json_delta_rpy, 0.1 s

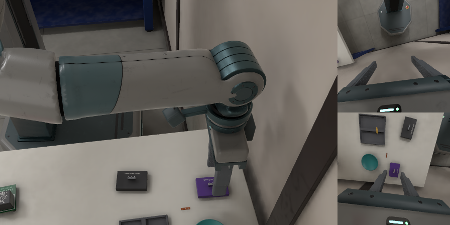R 461 -635 50, 0 -3 -100, -4 100 -3, 50. L 434 -84 314, 0 0 -100, 0 100 0, 128. Camera 360 -995 684, 2 63 -78, 100 -3 0

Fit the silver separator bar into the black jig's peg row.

{"right": {"position": {"x": -1.0, "y": 0.0, "z": -4.0}, "rotation": {"roll": 0.1, "pitch": 0.1, "yaw": 0.5}, "grip": 0.14}}
